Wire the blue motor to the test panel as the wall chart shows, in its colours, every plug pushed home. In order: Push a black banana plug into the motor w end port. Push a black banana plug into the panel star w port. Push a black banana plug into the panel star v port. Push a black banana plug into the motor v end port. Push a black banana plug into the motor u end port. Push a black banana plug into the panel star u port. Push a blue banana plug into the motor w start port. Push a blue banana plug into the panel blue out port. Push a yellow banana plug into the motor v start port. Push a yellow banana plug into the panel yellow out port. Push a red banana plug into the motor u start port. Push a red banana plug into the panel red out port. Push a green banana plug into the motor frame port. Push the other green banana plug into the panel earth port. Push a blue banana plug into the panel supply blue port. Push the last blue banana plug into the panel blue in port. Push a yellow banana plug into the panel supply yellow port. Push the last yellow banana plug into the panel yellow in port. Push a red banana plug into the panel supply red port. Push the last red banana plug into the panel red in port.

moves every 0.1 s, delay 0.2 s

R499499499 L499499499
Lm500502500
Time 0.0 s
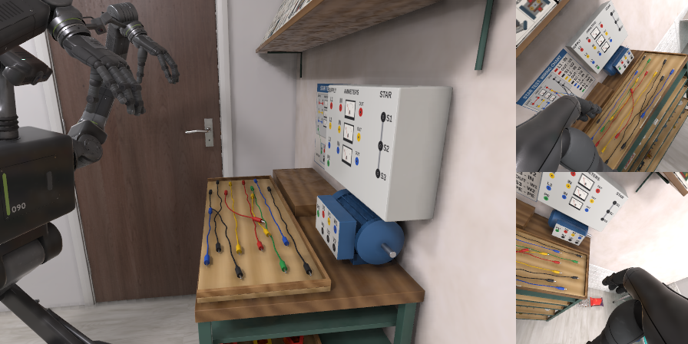C516 R428515411500600500596500472096t515488623i521606624m504606625r487607622l472604602e376505355 L419501509500600500404500528096t515512623i521394624m504394625r487393622l472396602e358502563

Li498500500m500519499r500511501l500502501
Li496500500m500544485r500542494l502524507
Li495500500m501554462r502563467l506554496
Lm502539457r503549448l507560468
Li498500500m502516470l505537455
Lm501504488r501503481l501510466
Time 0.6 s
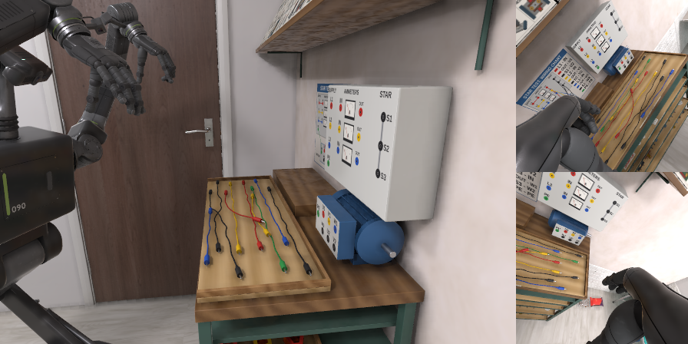C516 R428515411500600500596500472096t515488623i521606624m504606625r487607622l472604602e376505355 L419501509500600500404500528075t515512623i517395624m505448598r489451601l476439605e358502563

Lm500501494l500500486
Lm500500496r500500498l500498495
Rm500498500 Lm500500497r500499496l500499497
Ri498500500m500481499r500489501l500498501
Ri496500500m500456485r500458494l502476507 Lr500500498
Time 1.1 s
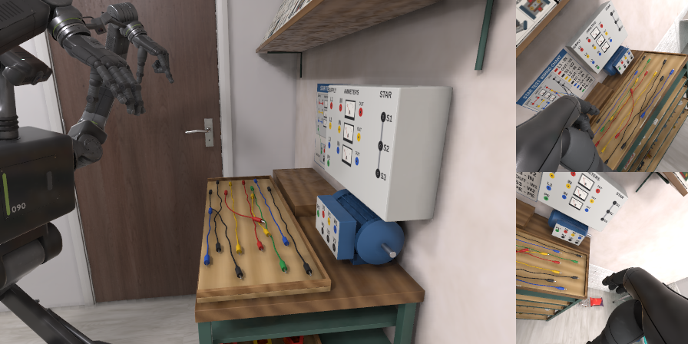C516 R428515411500600500596500472096t515488623i521606624m504606625r487607622l472604602e376505355 L419501509500600500404500528072t515512623i515394624m506456575r490460569l479461561e358502563

Ri495500500m502446462r502437467l506446496 Lr500500499
Rm502460457r503451448l507440468
Ri498500500m502484470l505463455
Rl501490466
Rm500499494l500500486
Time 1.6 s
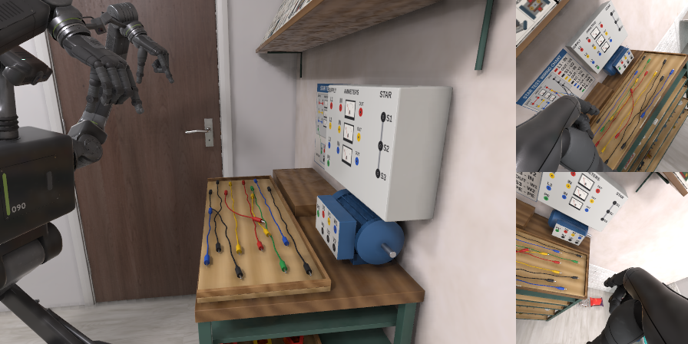C516 R428515411500600500596500472072t515488623i516604624m506545585r490540580l478541585e376505355 L419501509500600500404500528072t515512623i515394624m506456575r490460566l478461560e358502563

Rm500500496r500500498l500502495
R499497499m500500497r500501496l500501497 L499497499
R498492499e499494501 L498492499e498493501
R497485500500500499500r500500498e497487502 L497485499500500499500e495486501
R497479500r500500499e495481502 L496479500e494479502
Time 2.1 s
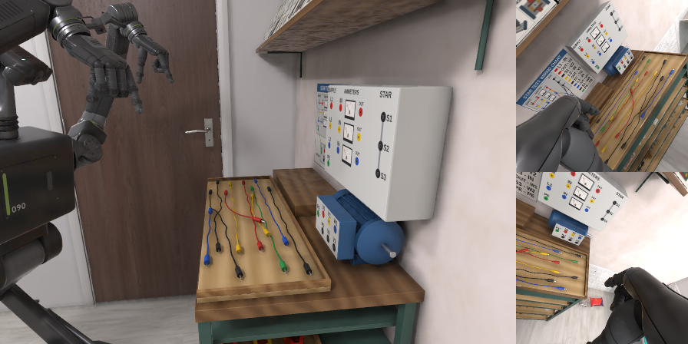C516 R428514411500600500596500472072t515488623i515606624m506544575r490540568l478539560e376504355 L419500509500600500404500528072t515512623i515394624m506456575r490460566l478461560e358501563

R497475499e494478503 L497475500e494474500
R498470499e493474505 L498470499e494470498
R499473499e494475504 L499473498e495472499
R500475499e495476504 L500474498e496473500
R501478499e495477503 L501477499e496474501
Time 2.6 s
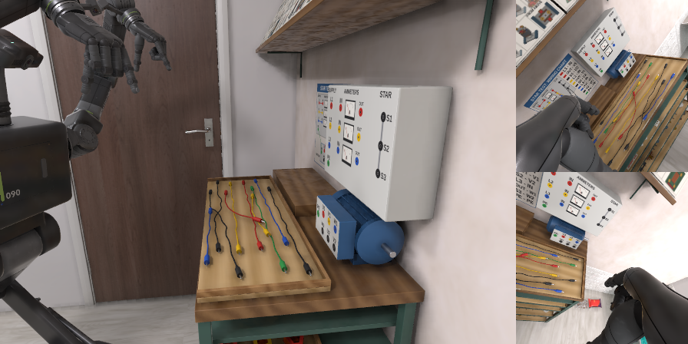C516 R427502411501600500596499472072t515488623i515606624m506544575r490540566l478539560e373493357 L417488510501600500404501528072t515512623i515394624m506456575r490460566l478461560e354488562

R501477499e495477503 L501477499e496474501
R501477498e496477502 L500477499e496474501
R500477498e496477502 L500476498e497474500
R500478498e496477502 L501476498e498475500
R500479498e497478502 L501478498e498476501
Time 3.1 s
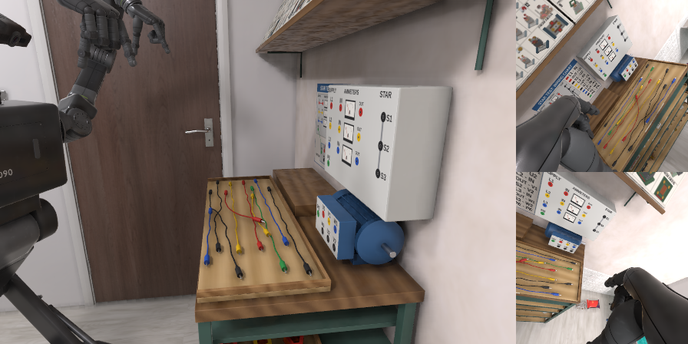C516 R427490411501600500596499472072t515488623i515606624m506544575r490540566l478539560e371481358 L418477510501600499404501528072t515512623i515394624m506456575r490460566l478461560e353475562

R501478499e497478502 L501478498e498476500
R501478499e498478502 L501478499e498476500
R501478499e498478502 L501478499e499476500
R501479498e498478501 L501478498e499477501
R501479498e498478501 L501478498e500476500
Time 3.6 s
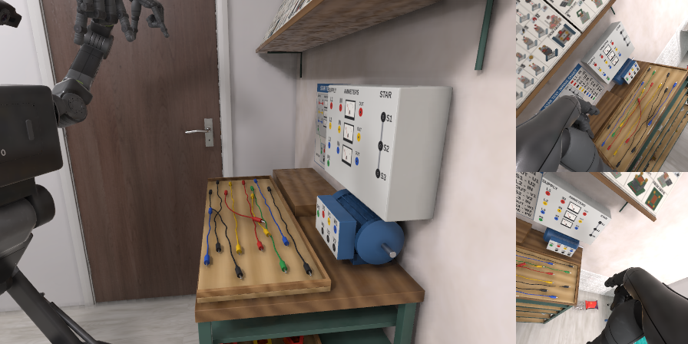C516 R427479411500600500596500472072t515488623i515606624m506544575r490540566l478539560e369470359 L418466510501600500404501528072t515512623i515394624m506456575r490460566l478461560e352463562

R501479497e499478501 L501478498e500477500
R501482498500500501500e499480500 L501480498e500478501
R501487498e500483498 L501486498500500501500e501482503
R500493499 L501493499e501490503
Le501497502
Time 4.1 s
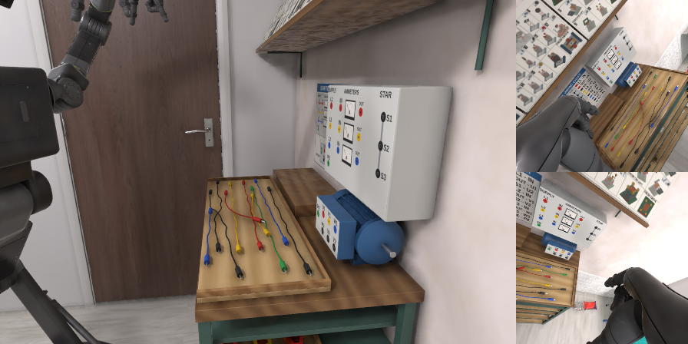C516 R428470411500600500596500472072t515488623i515606624m506544575r490540566l478539560e368460359 L419455509501600499404501528072t515512623i515394624m506456575r490460566l478461560e352452563

hold
hold
hold
L500499500
L503503505501500499500
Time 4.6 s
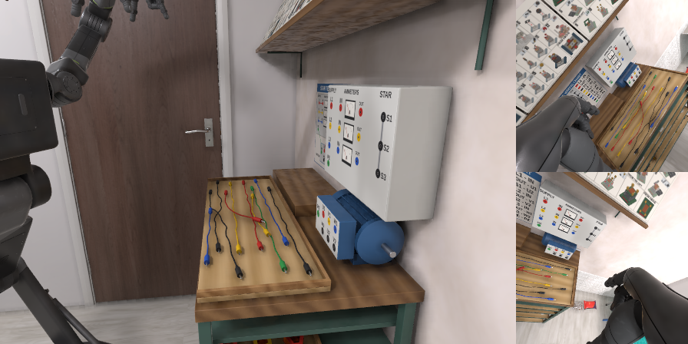C516 R428469411500600500596500472072t515488623i515606624m506544575r490540566l478539560e368459359 L419455510500600499404500528072t515512623i515394624m506456575r490460566l478461560e352451563

L508510514502500499500
L513518523504501499500
L517526531505501498500
L521534536507502498500
L523543538509504498500
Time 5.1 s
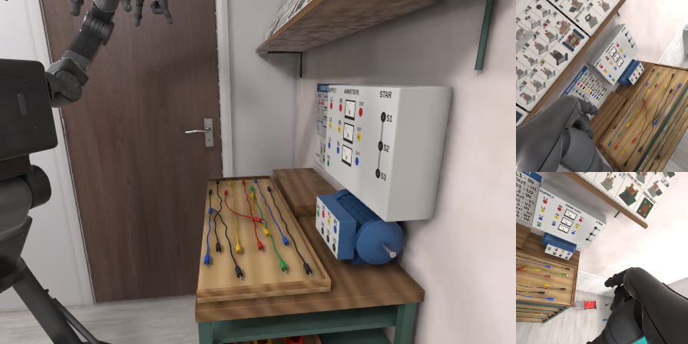C516 R428469411500600500596500472072t515488623i515606624m506544575r490540566l478539560e368459359 L423460517501600503404500529072t515512623i515394624m506456575r490460566l478461560e354458569

R500499498 L525552536510506499500e512542522
L526559531511509499500e514547520
L527563524513511498500
L526566514514514498500
L525567502515517497500
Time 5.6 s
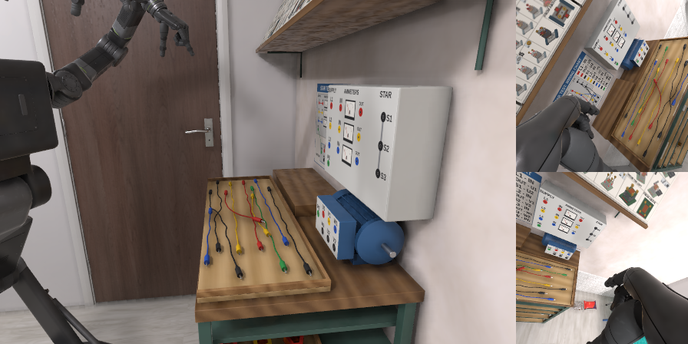C516 R428469411500600500596500472072t515488623i515606624m506544575r490540566l478539560e368459359 L435486536505598518408497538072t515512623i515394624m506456575r490460566l478461560e360480579

L524565489515520496500
L523558477515522494500e528556497
L519550468514522493500e530552492
L516543460512523492500e530552487
L513533455511522491500
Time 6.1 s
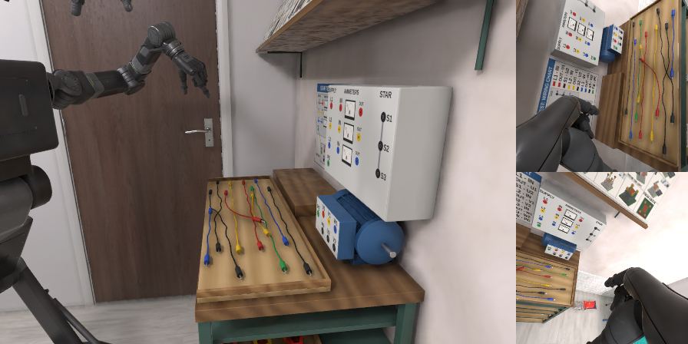C516 R428469411500600500596500472072t515488623i515606624m506544575r490540566l478539560e368459358 L448518534520590538424490564072t515512623i515394624m506456575r490460566l478461560e374507580

L510525456510520490500
L506516459508518490500
L503511464506515492500e517523484
L501506471504512493500e513519486
L500503480503508495500
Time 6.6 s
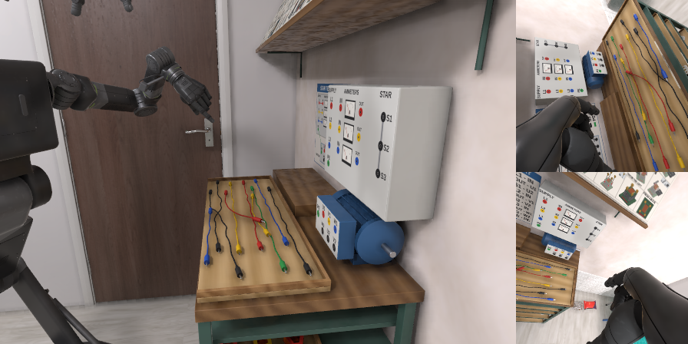C516 R428469411500600500596500472072t515488623i515606624m506544575r490540566l478539560e368459359 L455531514547578541448487585072t515512623i515394624m506456575r490460566l478461560e386525572

L499501490
hold
hold
hold
hold
hold
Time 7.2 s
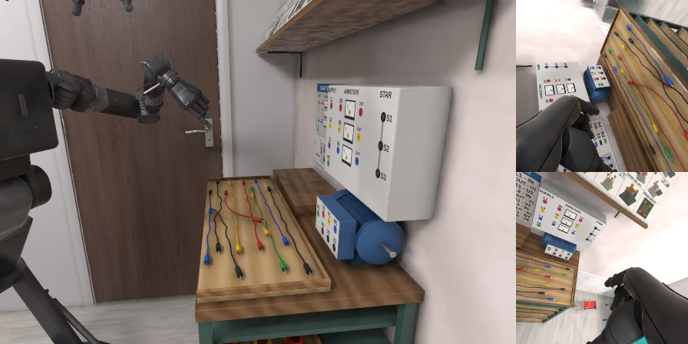C516 R428469411500600500596500472072t515488623i515606624m506544575r490540566l478539560e368459359 L456533507555574539456486589072t515512623i515394624m506456575r490460566l478461560e389528570

L498498498
hold
L498498498
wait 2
R485499503t500505501i500495501e490492497
R471499508t500511502i500490502e479484494
R462498510t500512501i500488501e472478493
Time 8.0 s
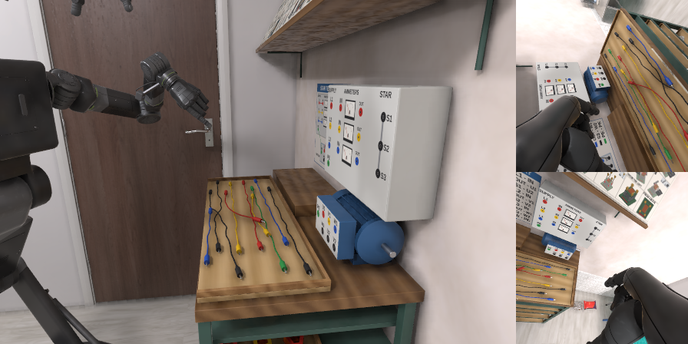C516 R428469411499600500596500472071t515488623i515605624m506544575r490540566l478539560e367458358 L455533507555574539456486589072t515512623i515394624m506456575r490460566l478461560e389528569

R463499509t500512500i500487500e473479495
R476499505t500510500i500489500e481486498
R490500502t500511500i500488500
Rt500512500i500488500
Rt500510500i500488500
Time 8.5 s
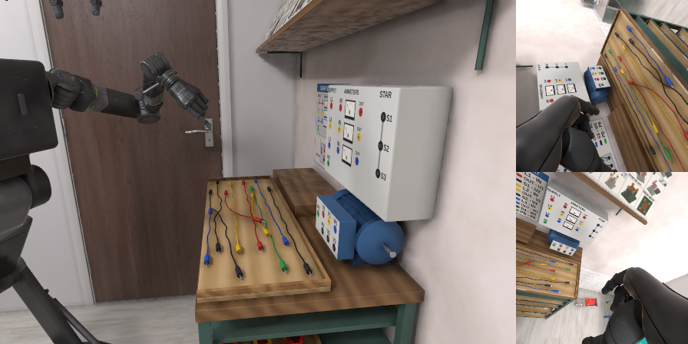C516 R413469415500600499596500472044t515506625i515586625m506544574r490540566l478539560e357450356 L455533507555574539456486589072t515512623i515394624m506456575r490460566l478461560e389529569

Rt500509500i500488500
Rt500509500i500490500
Rt500509500i500495500
R497498498t500504499i500494499l501500499
Rt500501500i500498500l501500500
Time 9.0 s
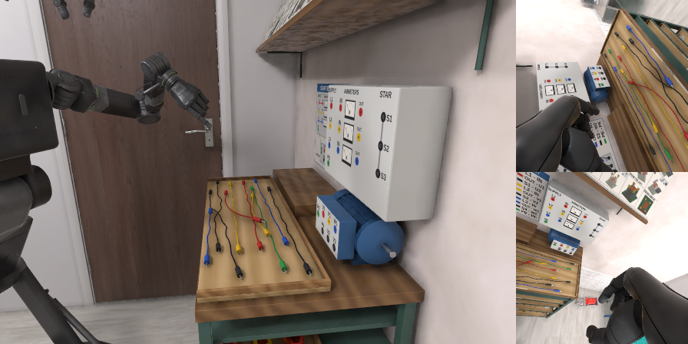C516 R414469415500600500596500472019t515522625i516568626m506544574r490540566l478539560e357450356 L455533507555574539456486589072t515512623i515394624m506456575r490460566l478461560e389529569

R498498498t500502500
Rt501516496i502486496m500500498r500500498l500500499
Rt500502500i499500500m501500500r499500500l500500499
Rt500499501m500500501r500500501l500499500
Rt499495502m500500501r500500501l500500501 B502499503
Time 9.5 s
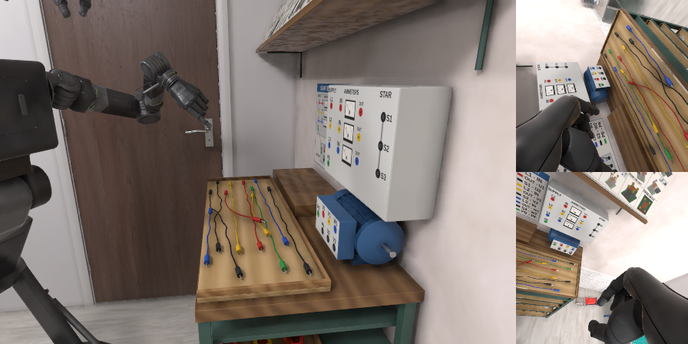C516 R413469415500600500596500472003t516533623i517558624m506544573r490540565l479539559e357450356 L455533507555574539456486589072t515512623i515394624m506456575r490460566l478461560e389529569

B510495511
Ri500501500 B523490524
B535486537
B544482548
B551480555
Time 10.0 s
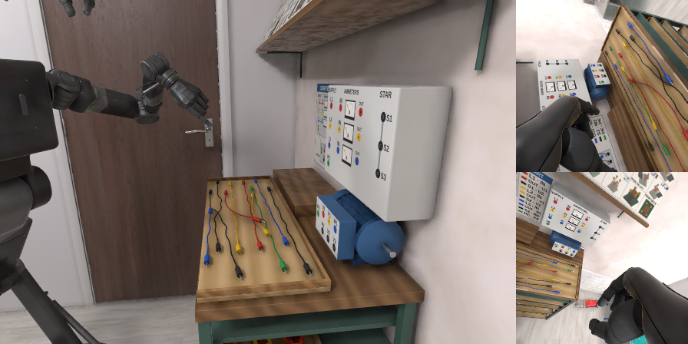C516 R418468416501600499597499477011t515528625i515565625m506544575r490540566l479539560e371450352 L456532510554573542451487586072t515512623i515394624m506456575r490460566l478461560e389529567

B557478561
B557478561
B555479560
B549481554
B542484545
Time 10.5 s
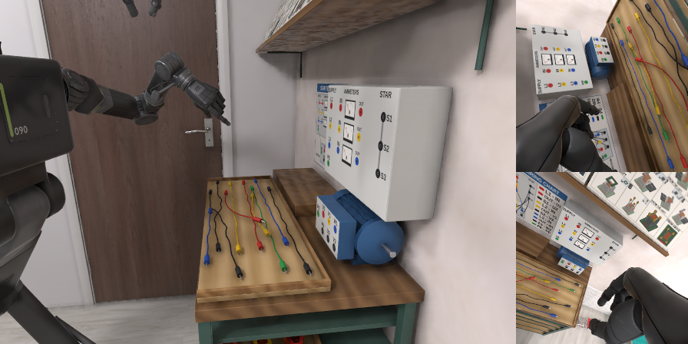C516 R452469418500600500600500499011t515528625i515565625m506544575r490540566l479539560e418450346 L468533518543574553434486573072t515512623i515394624m506456575r490460566l478461560e387528560

B532487534
B519492521
hold
hold
L495498501
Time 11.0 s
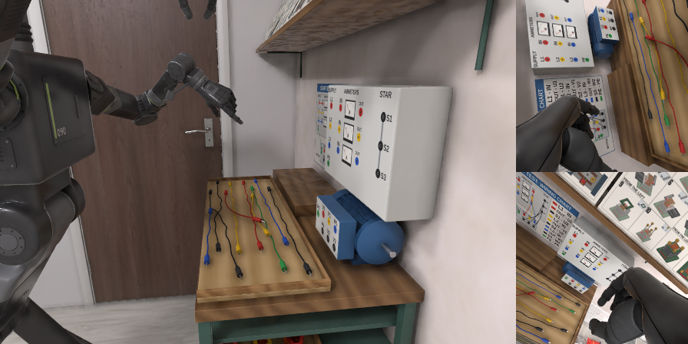C516 R472469423499600500599501512011t515528625i515565625m506544575r490540566l479539560e441450348 L474533525535574558424486564072t515512623i515394624m506456575r490460566l478461560e386528557

hold
hold
hold
hold
hold
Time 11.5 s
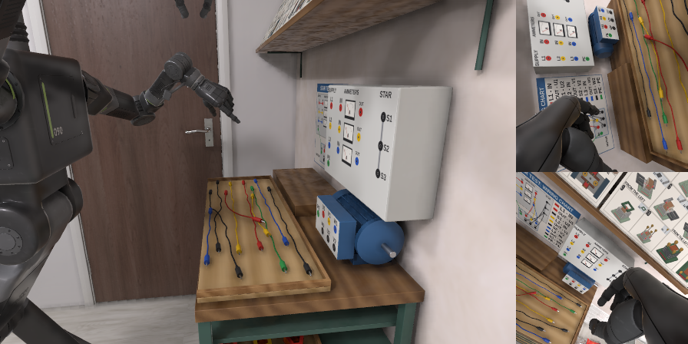C516 R470468424500600499599500512011t515528625i515565625m506544575r490540566l479539560e441450347 L472533525535574558425486564072t515512623i515394624m506456575r490460566l478461560e387529557

hold
hold
hold
R500505499502498501500t500498500i500502500
R501512501504496501500
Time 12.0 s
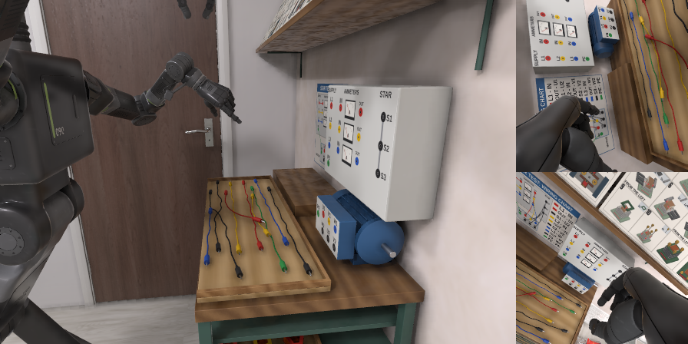C516 R470469424500600499599500512011t515528625i515565625m506544575r490540566l479539560e441450348 L473533525535574558425486564072t515512623i515394624m506456575r490460566l478461560e387528557

R500524504507493502500i500502500
R500534507509491502500
R500545510510489503500 L499500499500501500500
R500551512510488504500 L499504499500502500500t500497501i500502501
R499557514510487504500 L502513500500505500500t500492502i500508502
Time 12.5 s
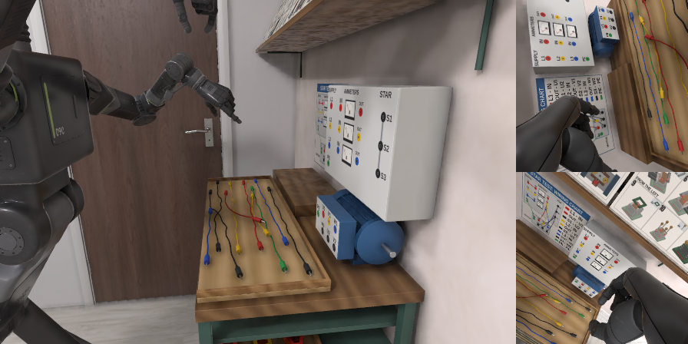C516 R470480427497600509598501522014t515527625i515567625m506544575r490540566l479539560e447460341 L473533525536574557425486564072t515512623i515394624m506456575r490460566l478461560e387528557

R499559515510487504500e516539486 L506523501500508500500t500489501i500512501
R499558514510488504500 L514535502500511500500t500488500i500511500
R500559514510488505500 L521544502500513500500t500490500i500507499
R500560513511489506500 L528549503500514500500t500489500i500508500
R501560513511492506500 L532550504500512499500t500488500i500512500
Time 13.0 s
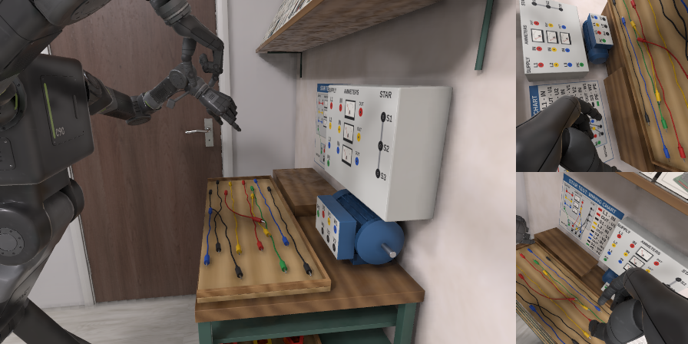C516 R469508435486596523590503543014t515527625i515567625m506544575r490540566l479539560e455480334 L477544526542574552433486573051t515499624i515409626m506456575r490460566l478461560e381531557

R501560512512495506500 L533550503t500489500i500511500
R500560511513499507500e504547493 L533550503501500499500t500490500i500510500
R499561511514503507500e501549494 L534550502501494500500t500491500i500512500
R499560510514506506500e498550495 L534549501500489500500t500491500i500512500
R499560509513508505500 L532547500500487500500t500491500i500513500
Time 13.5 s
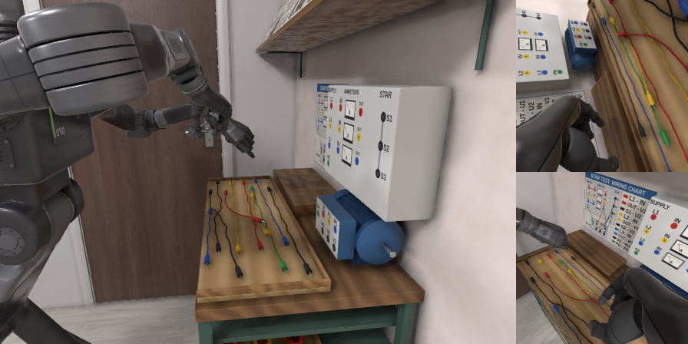C516 R469538443472587540585503552014t515527625i515567625m506544575r490540566l479539560e459504331 L493570528548574548442486580027t515482625i515424626m506456575r490460566l478461560e388545549

R498555507512509505500 L528541501501486499500t500489500i500506500
R498550505512509505500 L521533500501488499500t500496499i500503499
R499540503512509504500 L514521499500491499500t500495498i501507498m500500499r500500499l501500499
R499529501511506502500 L508509499500494499500t500499500i500502500m500500499r499500500l501500500
R499518500508504501500 Lt499500500r499500500
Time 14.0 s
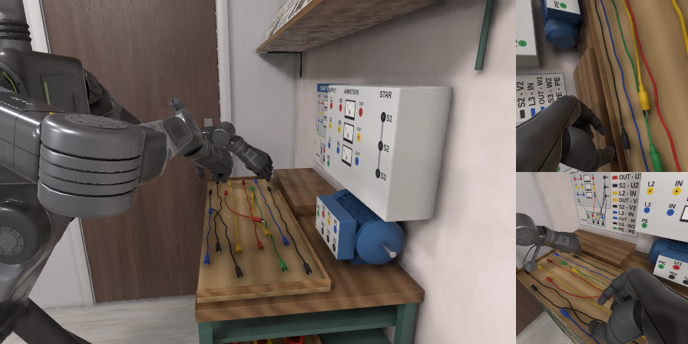C516 R469566448471574561591502541014t515527625i515567625m506544575r490540566l479539560e454530329 L507591530537574557427486567008t515470624i516438625m506456574r490460566l478461560e398558537

R500509499504502501500 L500499499t500496499i500503499m500500499r500500499l500500499
Lt500499500i500499500m500500501r501500500l500500499
Li500501500m500500501
Lt500497499i500504499m500500499r500500499l500500499
Lt501491498i501510497m500500497r500500497l501500497
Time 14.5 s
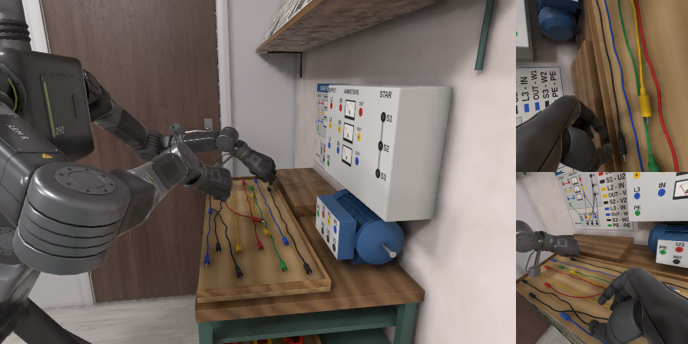C516 R469572449473567569593500536014t515527625i515567625m506544574r490540566l479539560e450537328 L508593530535574558424486564003t515467624i516441625m506456574r490460566l479461559e399559536

Lt500501500i500499500m500500501r500500501l500500501
R497498500501500501500 Lt500499500i500499500m500500501r500500501l500500501
R495497502503501505500 Lt500504502i499493502m500500502r500500502l500500502
R492495504505501509500 Lt500502501
R490493505507502513500e501500500 Li499496501
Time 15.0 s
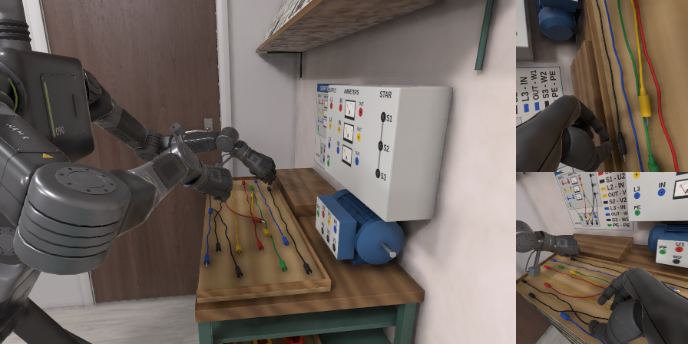C516 R468572449472566570593501536014t515527625i515567625m506544575r490540566l479539560e450538328 L508593530535574558424486564000t515465623i516445624m506456574r490460565l479461559e399559536

R488490507509503517500
R487487508510503520500
R485484509512504524500
R485481510514505529500e499504501
R485478510516505533500e499504501
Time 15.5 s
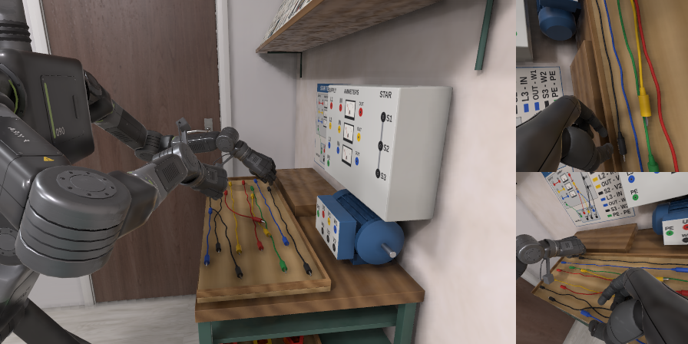C516 R463567453460546579591522534014t515527625i515567625m506544575r490540566l479539560e450539328 L508593530535574558424486564003t515466624i516440625m506456574r490460566l479461559e399559536

R487474510517506536500e499504502
R489470510517506540500e498505502
R493467509518507543500e498506502
R497465506519507546500e497507502
R502465504520507549500e497507502
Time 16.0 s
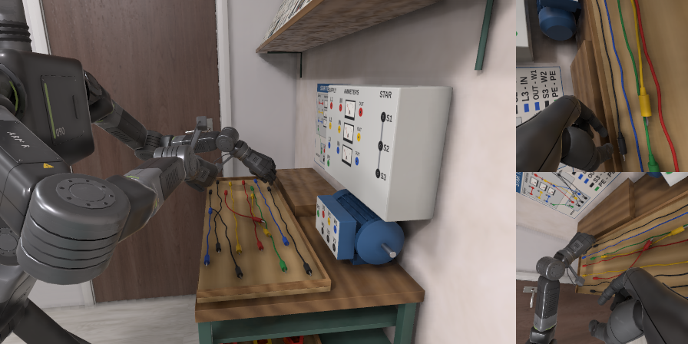C516 R456553459456495589568564537014t515527625i515567625m506544574r490540566l479539560e449542329 L508593530535574558424486564003t515466624i516440625m506456574r490460566l479461559e399559536

R508464502520507553500e497507502
R514466499520507555500e497508502
R519469496521507557500e496509502
R523474494521507559500e496509503
R526480492521506560500
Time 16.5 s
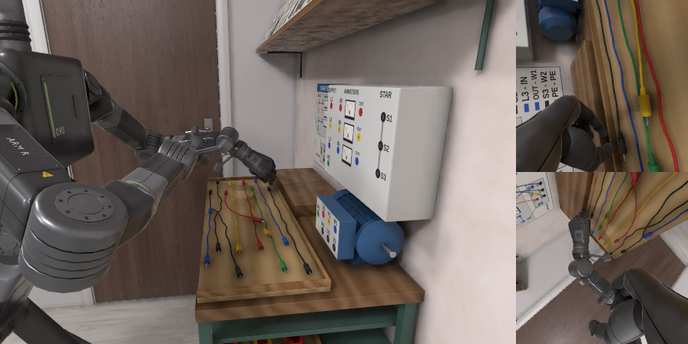C516 R462534460499442582503582558014t515527625i515567625m506544574r490540566l479539560e447546330 L508593530535574558424486564003t515466624i516440625m506456574r490460566l479461559e399559536

R529486490522505562500
R530494489522505562500
R530502488522505562500
R528509488522505563500
R525516488522505562500
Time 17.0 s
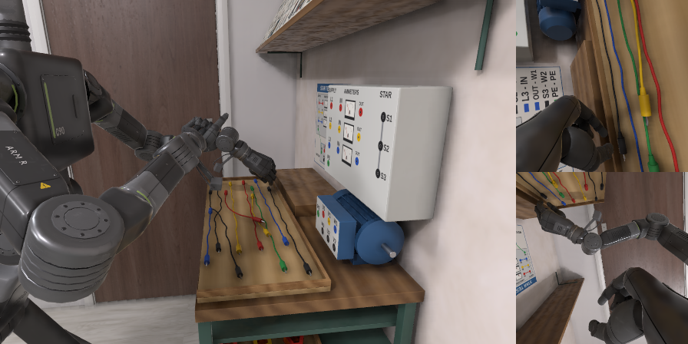C516 R480528455568455558447525581014t515527625i515567625m506544574r490540566l479539560e445549331 L508593530535574558424486564003t515466624i516440625m506456574r490460566l479461559e399559536

R520521489522506561500
R515525490522506560500
R509527492521506558500
R504529493520506556500
R498530495519506554500
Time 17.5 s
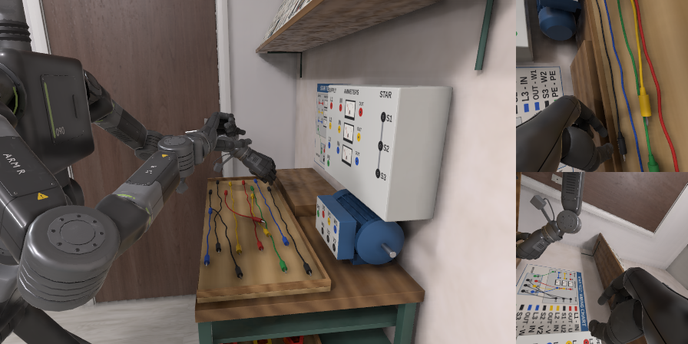C516 R492540450585526546474444579014t515527625i515567625m506544575r490540566l479539560e443554333 L508593530535574558424486564003t515466624i516440625m506456574r490460566l479461559e399559536

R493529496517507552500
R489526497515507549500e496506502
R486524498514507547500e497504501
R484522498512506544500
R482519499511506541500
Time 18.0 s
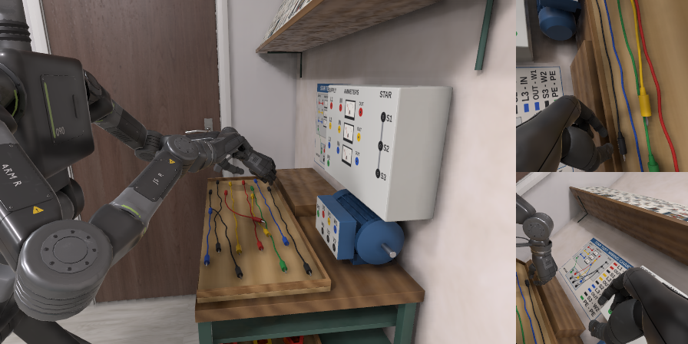C516 R488557448542573554545432557014t515527625i515567625m506544574r490540566l479539560e440558334 L508593530535574558424486564003t515466624i516440625m506456574r490460566l479461559e399559536

R481516499509506537500
R481512499507505533500
R482510499506504530500
R483508499505504526500e499501500
R485506499503503522500
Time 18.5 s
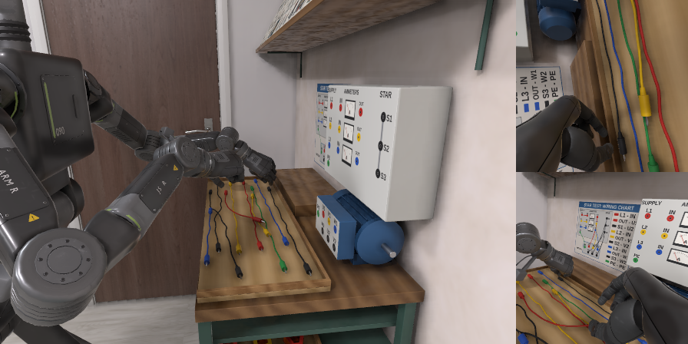C516 R478566449496576564585469542014t515527625i515567625m506544575r490540566l479539560e437562335 L508593530535574558424486564003t515466624i516440625m506456574r490460566l479461559e399559536

R487504499502502518500
R490502499502502514500
R493501499501502510500
R496500499501501506500
R498500499
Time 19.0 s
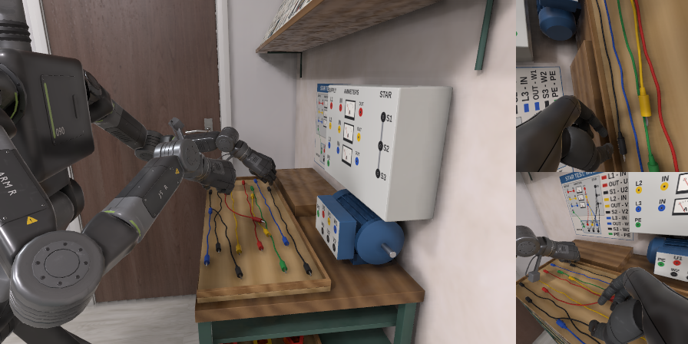C516 R471569449475568569593497537014t515527625i515567625m506544574r490540566l479539560e437562335 L508593530535574558424486564003t515466624i516440625m506456574r490460566l479461559e399559536

hold
R499499499
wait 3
L501505499500502500500
L504512499500504500500
L504516499500504500500
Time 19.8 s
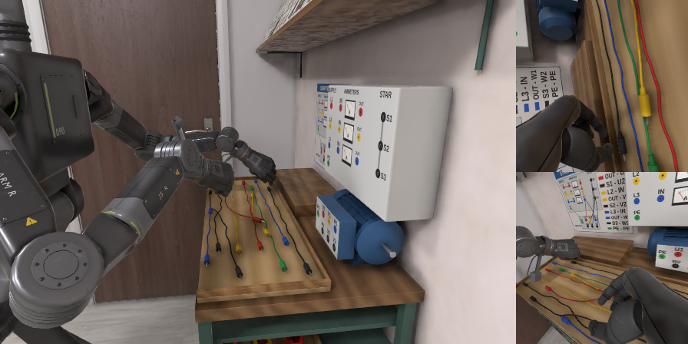C516 R470569449473567569593500536014t515527625i515567625m506544575r490540566l479539560e436562335 L508593530535574558424486564003t515466624i516440625m506456574r490460566l479461559e400559536

L503515499500503500500
L501511499
L500507500
L495503500
L491502501
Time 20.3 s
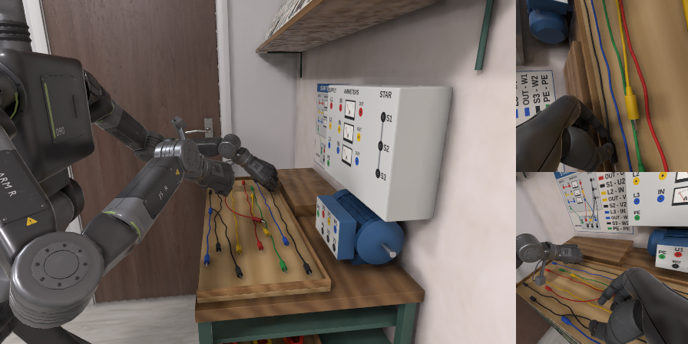C516 R470569449473567569593500536014t515527625i515567625m506544575r490540566l479539560e436562335 L510600530538574556428486568003t514467624i516440625m506456574r490460566l479461559e400560535

L489501502
L489501503t501503500i500496500
L492500502t500505500i499494500
hold
L498497499500497500500i500497500
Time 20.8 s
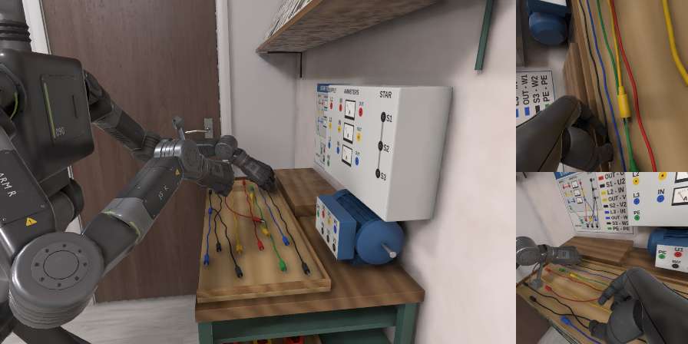C516 R470569449473567569593500536014t515527625i515567625m506544575r490540566l479539560e436562335 L506600530539573556428487568007t515468624i515436625m506456574r490460566l479461559e396560537

L499494499500493499500
L500491499499487497500
L501490499499482496500i500501500
L501489499499480495500
L502489499499479495500
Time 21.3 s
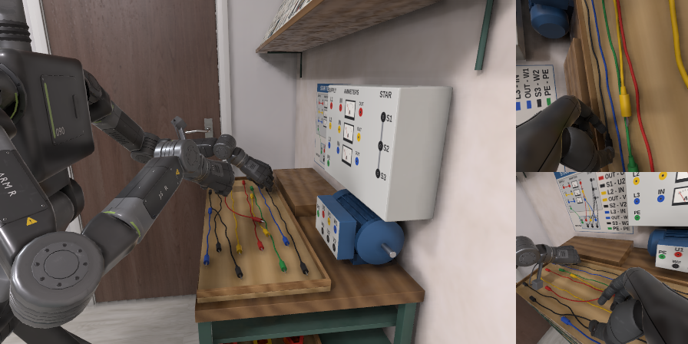C516 R470569449473567569593500536014t515527625i515567625m506544575r490540566l479539560e436562335 L506598531533573559420489558012t515472624i515433625m506456574r490460566l479461559e397563533

L502490500499479495500i500501500
L502491501498479495500
L502492502499479495500
L502492504499479495500
L503495504499480495500
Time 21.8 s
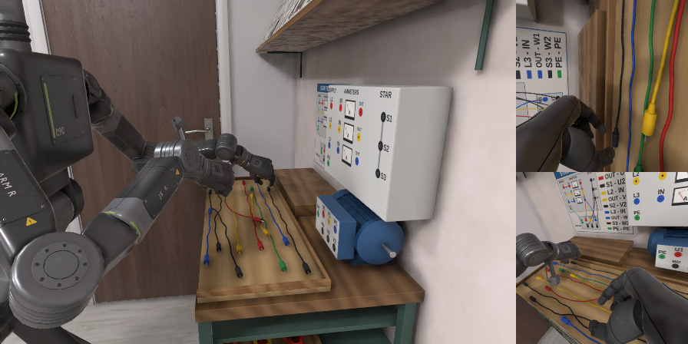C516 R470569449473567569593500536014t515527625i515567625m506544575r490540566l479539560e436562335 L506594532516573566404498526011t515472624i515434625m506456574r490460566l479461559e402570523

L503498504499481495500
L502499503499484496500
L501499502500488497500
L500499501500494499500
L499499499
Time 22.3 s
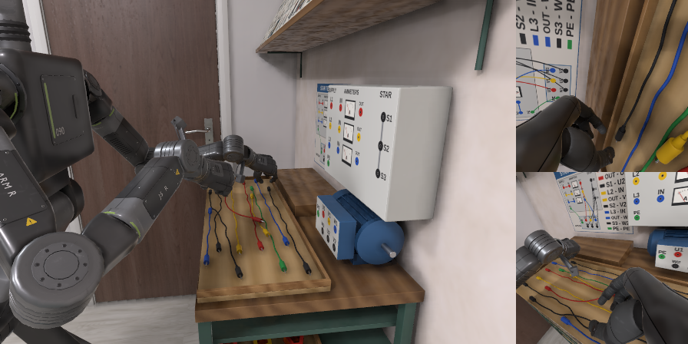C516 R470569449473567569593500536014t515527625i515567625m506544574r490540566l479539560e436562335 L507593534501574567400506495011t515472624i515435625m506456574r490460566l479461559e408572514

hold
hold
hold
L499500499501505501500t500496500i500505500
L499501498501510502500
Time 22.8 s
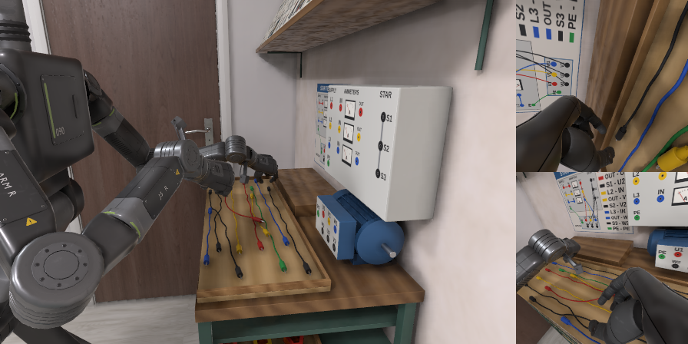C516 R470569449473567569593500536014t515527625i515567625m506544575r490540566l479539560e436562335 L507593534499574567401506491011t515472624i515435625m506456574r490460566l479461559e408572513

L499501498501515503500
L499502497501518504500i500503499
L499502497502519504500t500495499i501507498m500500498r500500498l500500499
L499502497502519504500t500501500i500501500m499500500r499500500l500500501
L499503497501519504500t500497499i500502499m500500499r499500500l501500500
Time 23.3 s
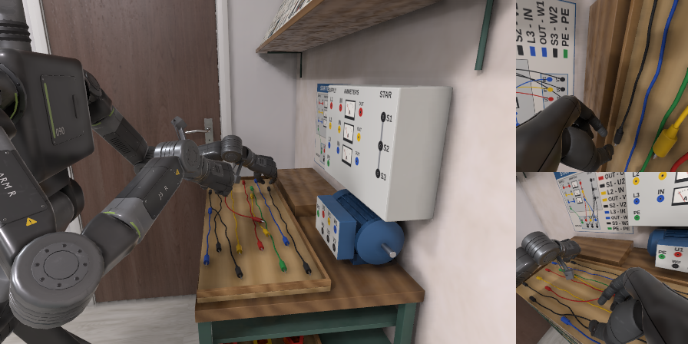C516 R470569449473567569593500536014t515527625i515567625m506544574r490540566l479539560e436562335 L508595533511573568401500516003t515467624i516442625m506456574r490460566l479461559e404571520

L499503497501520504500t500501501i500496501m500500501r500500501l500500501
L499502497501520504500t500498500i500501500l500500499
L499502498501519504500t501495499i501505499m500500498r500499498l500500498
L500502497501519504500t500501501i499498501m500500501r500499500l501500500
L500502497501520504500i499496501m500500501r500500501l500500501
